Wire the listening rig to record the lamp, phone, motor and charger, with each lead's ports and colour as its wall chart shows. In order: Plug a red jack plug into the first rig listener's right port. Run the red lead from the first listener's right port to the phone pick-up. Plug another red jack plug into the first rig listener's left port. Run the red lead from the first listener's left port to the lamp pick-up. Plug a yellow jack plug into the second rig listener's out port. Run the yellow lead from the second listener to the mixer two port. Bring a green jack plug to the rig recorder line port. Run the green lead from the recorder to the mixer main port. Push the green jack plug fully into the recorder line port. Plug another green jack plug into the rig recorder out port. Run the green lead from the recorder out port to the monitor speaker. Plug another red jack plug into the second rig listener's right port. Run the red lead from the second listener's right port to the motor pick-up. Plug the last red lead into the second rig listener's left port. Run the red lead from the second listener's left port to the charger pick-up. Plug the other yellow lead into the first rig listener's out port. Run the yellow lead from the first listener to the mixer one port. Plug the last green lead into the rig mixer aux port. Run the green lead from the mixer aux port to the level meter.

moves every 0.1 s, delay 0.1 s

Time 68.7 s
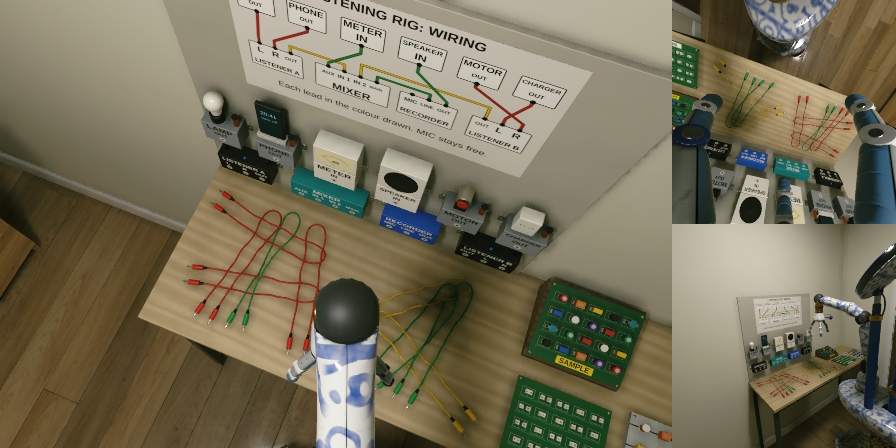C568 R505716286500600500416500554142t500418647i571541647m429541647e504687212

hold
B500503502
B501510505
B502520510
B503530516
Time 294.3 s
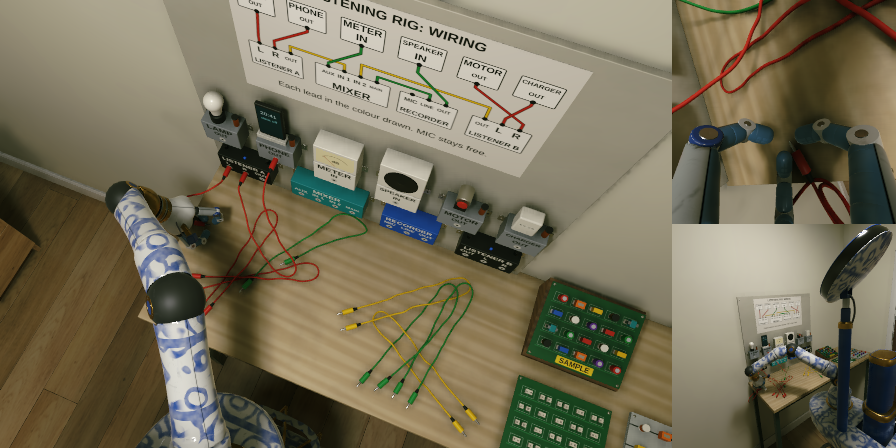C568 R429816377555583510418555485026t500479633i519511632m482511632e436731309

R500478500
hold
R500499500
hold
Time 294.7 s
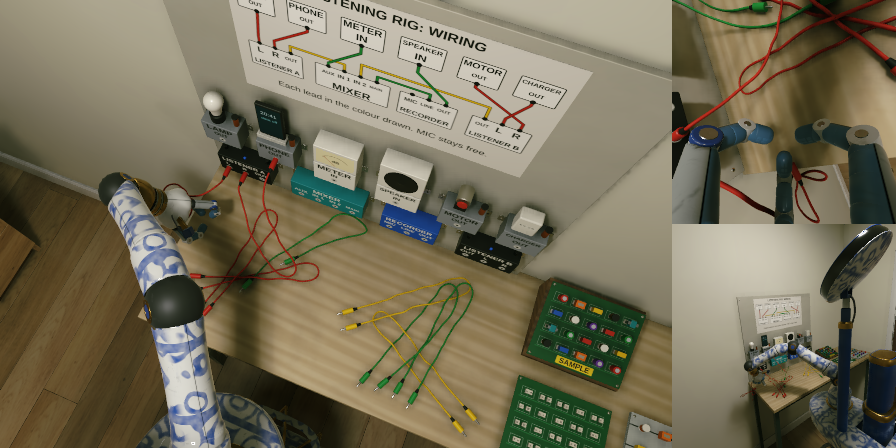C568 R429807377555583510418555485026t500479633i519511632m482511632e436727306

hold
hold
hold
hold
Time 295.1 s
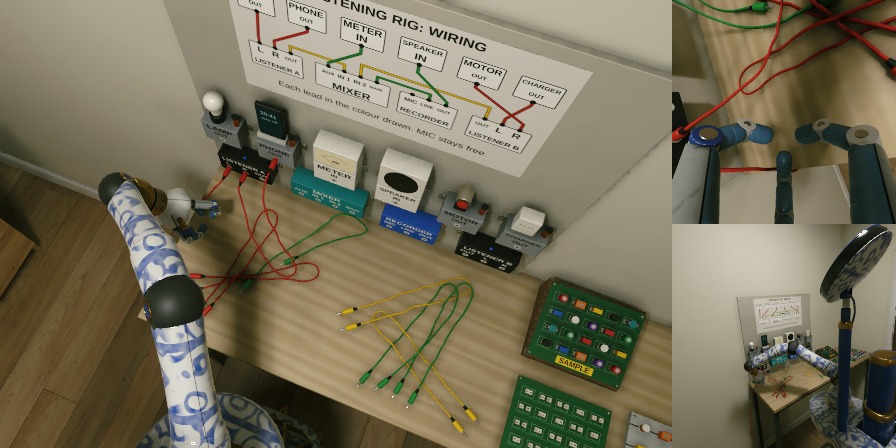C568 R429807377555583510418556485026t500479633i519511632m482511632e436727306

hold
hold
hold
hold
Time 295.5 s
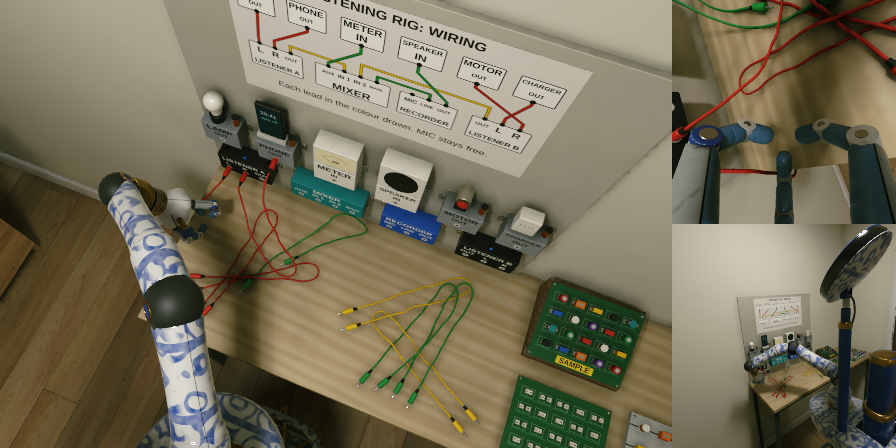C568 R429807377555583510418556485026t500479633i519511632m482511632e436727307

hold
hold
hold
hold
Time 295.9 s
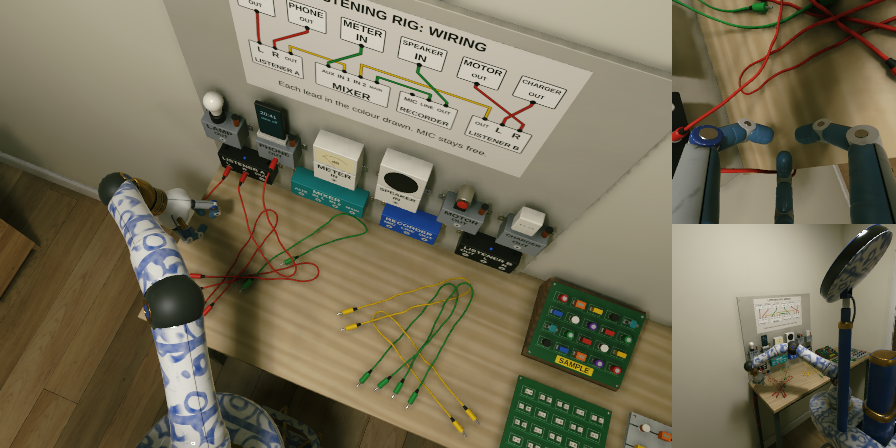C568 R429807377555583510418556485026t500479633i519511632m482511632e436727307

hold
hold
hold
hold
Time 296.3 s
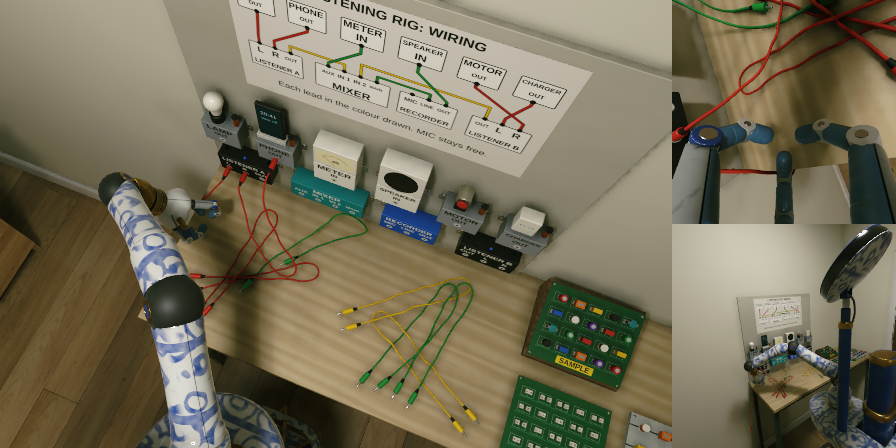C568 R429807377555583510418556485026t500479633i519511632m482511632e436727306

hold
hold
hold
hold
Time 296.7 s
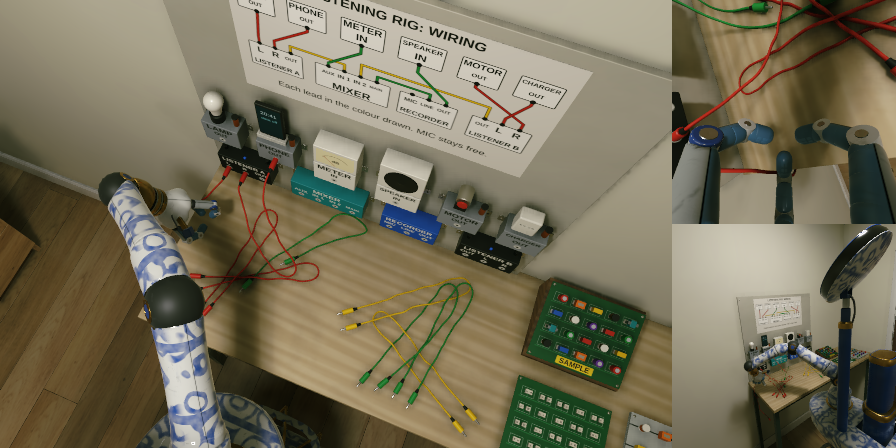C568 R429807377555583510418556485026t500479633i519511632m482511632e436727307

hold
hold
hold
hold
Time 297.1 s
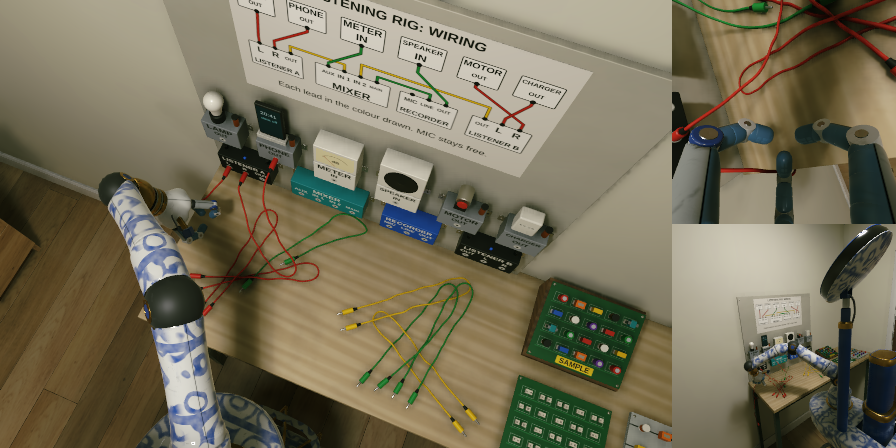C568 R429807377555583510418556485026t500479633i519511632m482511632e436727306

hold
hold
hold
hold
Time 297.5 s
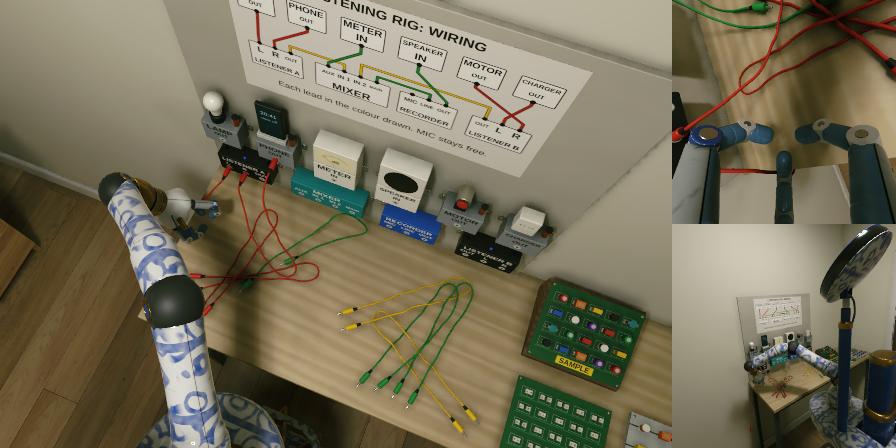C568 R429807377555583510418556485026t500479633i519511632m482511632e436727306

hold
hold
hold
hold
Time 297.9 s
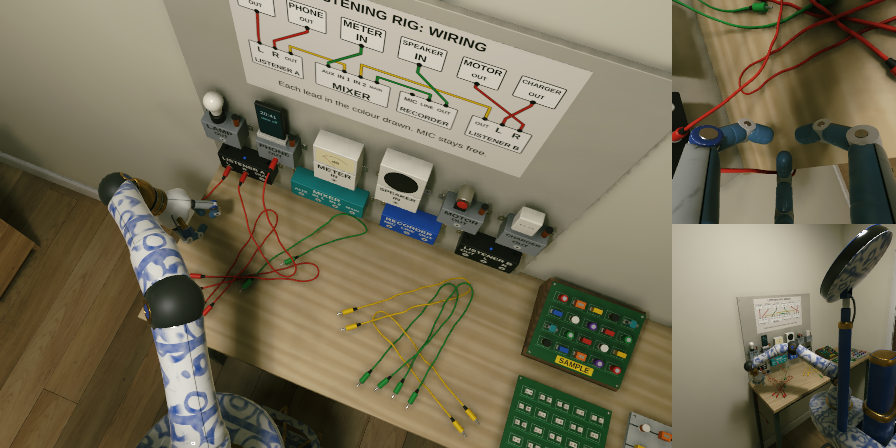C568 R429807377555583510418556485026t500479633i519511632m482511632e436727306

hold
hold
hold
hold
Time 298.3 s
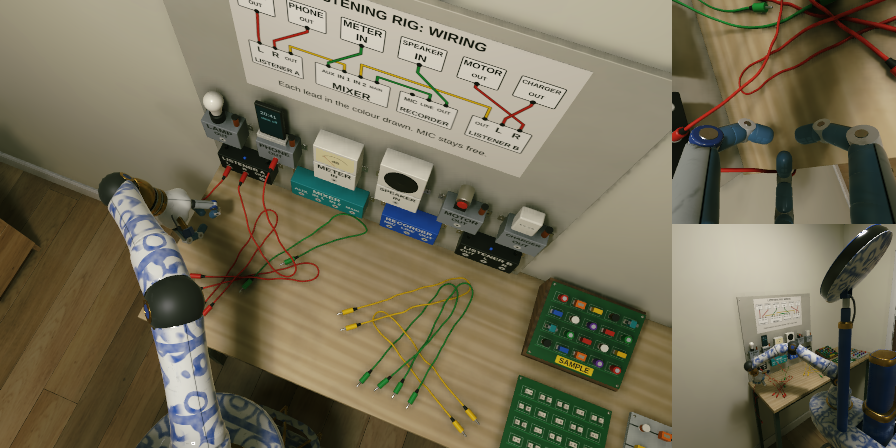C568 R429807377555583510418556485026t500479633i519511632m482511632e436727306

hold
hold
hold
hold
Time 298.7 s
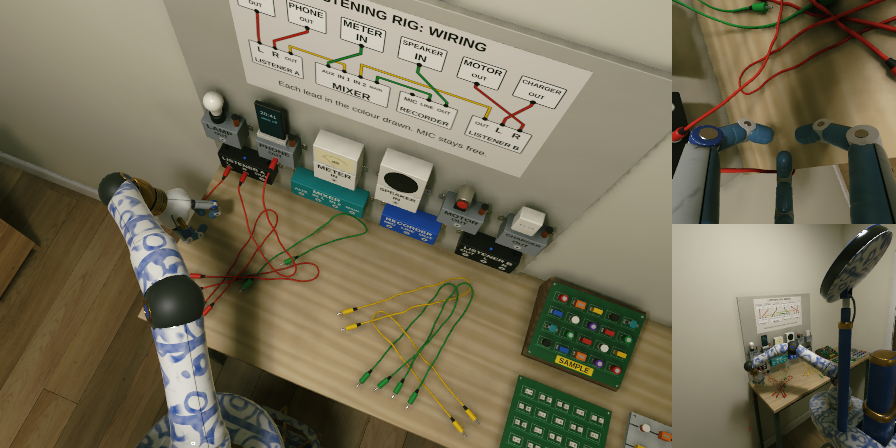C568 R429807377555583510418556485026t500479633i519511632m482511632e436727307

hold
hold
hold
hold
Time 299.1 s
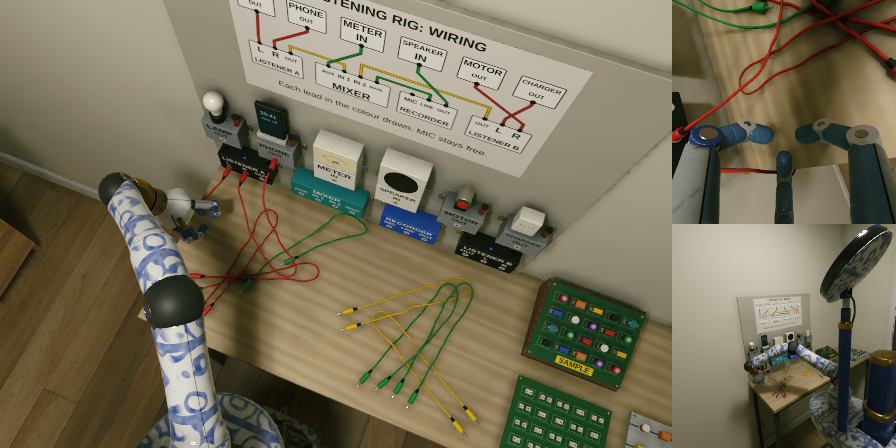C568 R429807377555583510418556485026t500479633i519511632m482511632e436727306

hold
hold
hold
hold
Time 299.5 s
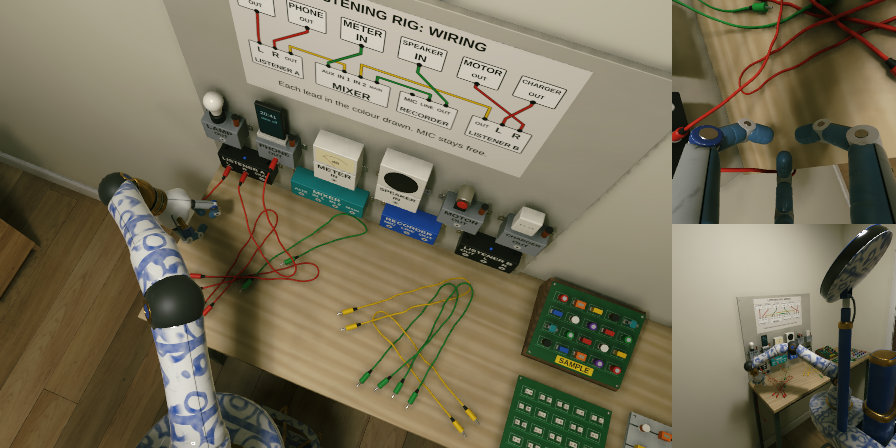C568 R429807377555583510418556485026t500479633i519511632m482511632e436727306

hold
hold
hold
hold
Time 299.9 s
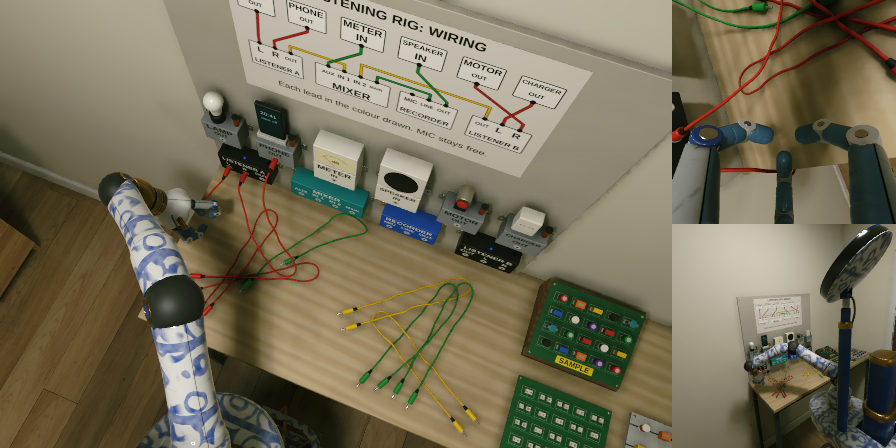C568 R429807377555583510418556485026t500479633i519511632m482511632e436727306

hold
hold
hold
hold
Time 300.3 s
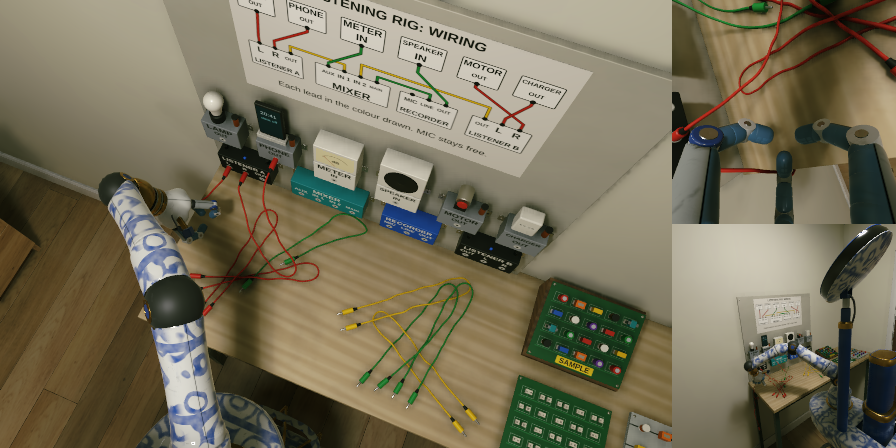C568 R429807377555583510418556485026t500479633i519511632m482511632e436727306

hold
hold
hold
hold
